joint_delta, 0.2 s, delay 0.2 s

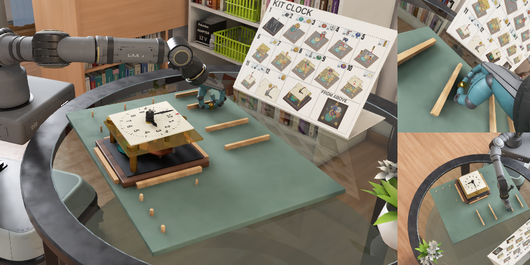R joints -153 -74 -104 63 -64 48 -10, 650 136 12, 0 0 -100, 76 65 0, 5, tips 15 26 90, 15 49 91, 6 37 55. Torso joints 229. Base. Camera 1010 -1084 649, -27 83 -49, 95 33 3

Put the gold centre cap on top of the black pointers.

R526544508523507517543495t501503499i501497499m500500500
